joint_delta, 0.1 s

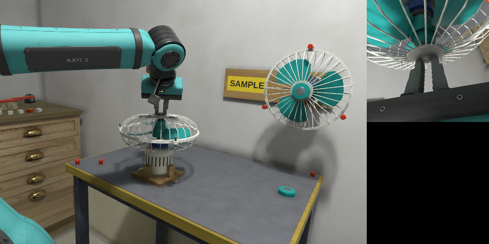R joints 28 -38 122 38 81 -70, 357 -3 1065, 48 43 -76, -66 75 0, 13. Camera -216 -491 1185, 80 56 -20, 58 -81 6

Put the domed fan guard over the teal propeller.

R500499501500500500515
